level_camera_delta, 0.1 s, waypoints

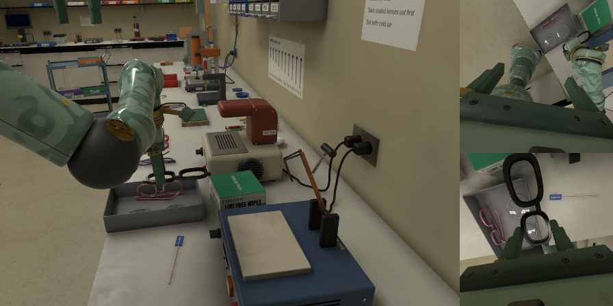R -166 347 709, 8 100 1, 18 -1 -98, 49. L -317 17 786, 0 100 0, 81 0 -59, 110. Camera 1412, -1 39 92, 100 3 0

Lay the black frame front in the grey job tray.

R445506554500502502496 L500500500
